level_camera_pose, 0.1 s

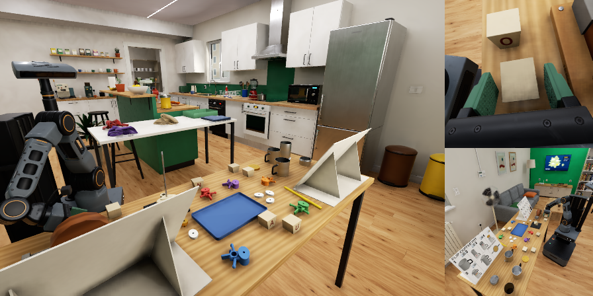R -494 469 613, 64 56 52, 63 0 -77, 66. Base. Camera 1286, 0 32 95, 100 0 0
R376617403564556552563500423066 B500500500

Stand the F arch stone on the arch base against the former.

R377618404564556552563500423033
